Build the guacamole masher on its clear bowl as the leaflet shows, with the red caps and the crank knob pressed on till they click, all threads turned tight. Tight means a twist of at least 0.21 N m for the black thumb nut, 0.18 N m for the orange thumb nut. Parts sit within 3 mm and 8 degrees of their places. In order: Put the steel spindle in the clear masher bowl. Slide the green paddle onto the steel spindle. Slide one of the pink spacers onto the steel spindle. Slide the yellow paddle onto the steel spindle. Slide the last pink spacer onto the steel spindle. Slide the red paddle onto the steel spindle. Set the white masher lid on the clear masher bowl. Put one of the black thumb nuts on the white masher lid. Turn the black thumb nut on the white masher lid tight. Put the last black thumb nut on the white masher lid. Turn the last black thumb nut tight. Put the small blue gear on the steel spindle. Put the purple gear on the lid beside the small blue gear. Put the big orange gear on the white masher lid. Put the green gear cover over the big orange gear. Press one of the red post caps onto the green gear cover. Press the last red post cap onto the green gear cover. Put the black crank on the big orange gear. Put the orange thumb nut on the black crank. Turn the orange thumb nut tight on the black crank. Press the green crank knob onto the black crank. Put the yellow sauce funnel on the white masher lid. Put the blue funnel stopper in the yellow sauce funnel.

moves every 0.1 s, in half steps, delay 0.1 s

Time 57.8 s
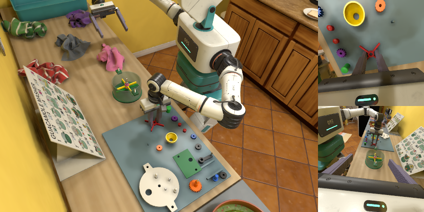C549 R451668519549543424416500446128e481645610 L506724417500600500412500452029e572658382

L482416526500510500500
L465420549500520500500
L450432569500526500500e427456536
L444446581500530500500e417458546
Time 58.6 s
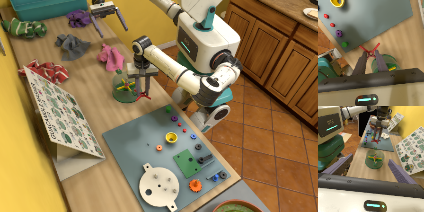C549 R451668519549543424416500446128e481645610 L489697442501600500401501483029e546643397

L438462587501534503500
L438470587499532502500
L442498580499530502500
L450526569501526503500
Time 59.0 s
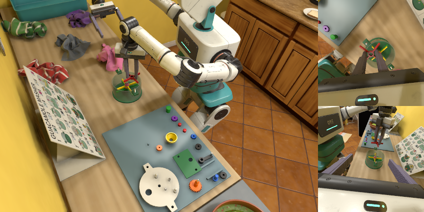C549 R451668519549543424416500446128e481645610 L475689461501600500400501509029e531639415

L470550540502516501500
L489556512
L500538500
hold
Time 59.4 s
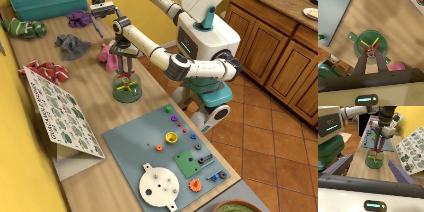C549 R451668519549543424416500446128e481645610 L468698471501600500402501522029e524643423

hold
hold
L501510498
L501522498
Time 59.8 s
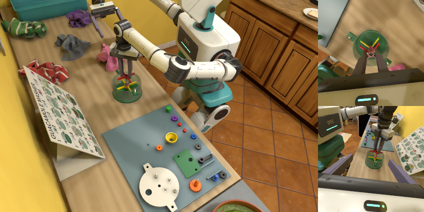C549 R451668519549543424416500446128e481645610 L468699471500600500402500522029e524644422

L501536498
L500544500
L500542500
L500530500
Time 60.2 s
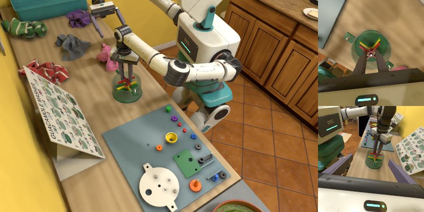C549 R451668519549543424416500446128e481645610 L468707471500600500402500522029e523647420

L500516500
hold
hold
L498502499500500500513
hold
